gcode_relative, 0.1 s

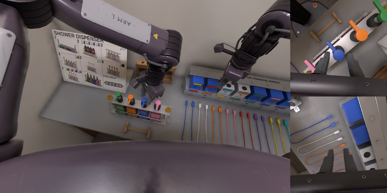R 429 -335 227, 0 0 -100, 84 -55 0, 22. L 385 -10 181, -13 21 -97, 86 50 -1, 39. Base. Camera 121 -4 680, 48 -1 -88, -1 -100 0

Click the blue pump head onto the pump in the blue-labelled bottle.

T2 G91 G1 X0.0 Y0.0 Z0.0 A0.0 B0.0 C0.0 S50.0
